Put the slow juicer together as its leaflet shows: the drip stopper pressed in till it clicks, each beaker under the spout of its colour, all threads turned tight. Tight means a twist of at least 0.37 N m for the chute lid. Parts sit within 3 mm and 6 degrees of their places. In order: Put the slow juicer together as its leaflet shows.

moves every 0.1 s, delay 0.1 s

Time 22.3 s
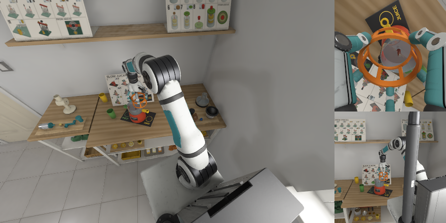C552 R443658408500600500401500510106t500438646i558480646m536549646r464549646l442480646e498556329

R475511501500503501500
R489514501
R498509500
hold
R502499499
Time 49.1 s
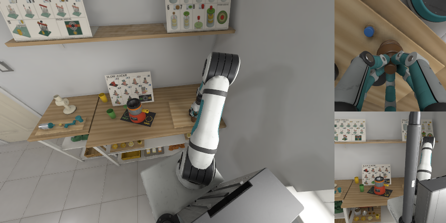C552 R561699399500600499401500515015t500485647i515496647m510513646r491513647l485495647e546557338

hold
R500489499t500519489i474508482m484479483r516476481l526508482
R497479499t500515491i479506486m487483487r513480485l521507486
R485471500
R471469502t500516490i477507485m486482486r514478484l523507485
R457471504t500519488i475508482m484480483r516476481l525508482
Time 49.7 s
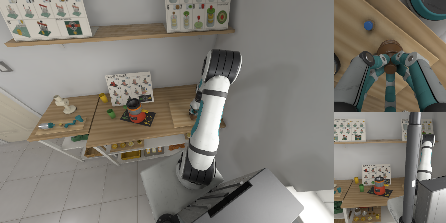C552 R557690399500600500401500515016t500485647i515495647m510513646r491513647l485495647e543552334

R447475504t500521487i472508480m483478481r517474479l528509480
R443477504t500521486i471509479m482477480r518473477l529509478
R443477504
R444477504
R444477504
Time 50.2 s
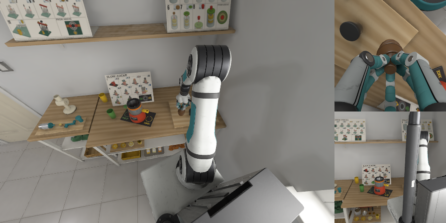C552 R528677401501600500401501515015t500485646i515496646m509513646r491513647l485495647e530546327

R444477504
R444476505
R444477505
R444477505
R445476504
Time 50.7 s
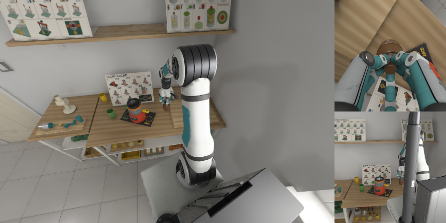C552 R496665404501600500401501515015t500485646i515496646m509513646r491513647l485495647e520545323

R445475504
R445474504
R445474505
R445476504
R445478504
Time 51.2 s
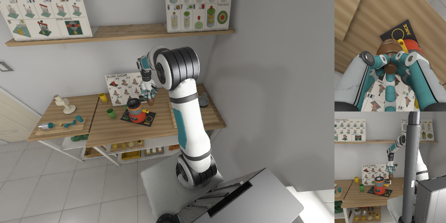C552 R465652407501600500401501515015t500485646i515496646m509513646r491513647l485495647e509547323

R444484505t500521487i471508479l529510478
R444491505
R453501503
R465511502
R482521502
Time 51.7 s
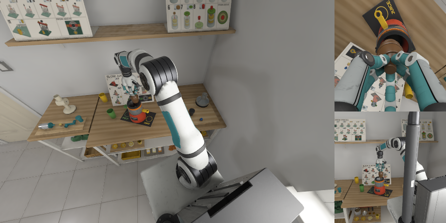C552 R437648409501600499401501515015t500485647i515496646m509513646r491513647l485495647e496557329

R495528500
R502527500
R502521500
R502511499
R502503499
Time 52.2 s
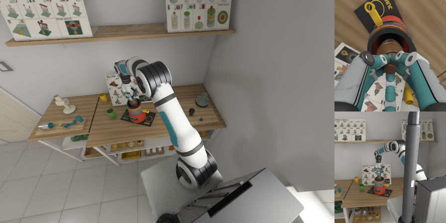C552 R433661409500600499401500515015t500485647i515496646m509513646r491513647l485495647e491563332

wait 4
R502498500
hold
hold
R502498499
hold
hold
hold
R501500499
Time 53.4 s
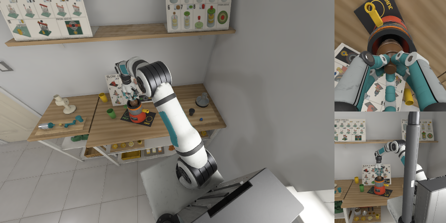C552 R433661409500600500401500515015t500485647i515496646m509513646r491513647l485495647e491563332

R501502499
R502503499
R502503500
R501503500
R501504500
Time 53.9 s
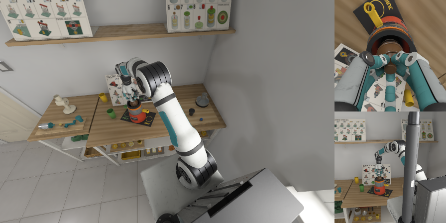C552 R433663409500600499401500515015t500485647i515496646m509513646r491513647l485495647e491563333

R501504499
R502503499
R502503499
R502504499
R501504500
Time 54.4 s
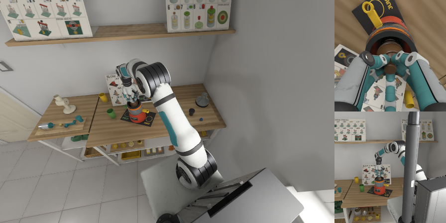C552 R433666409500600500401500515015t500485647i515496646m509513646r491513647l485495647e490564333

R501504500
R502504499
R502504499
R501503499
R501503500499500500500
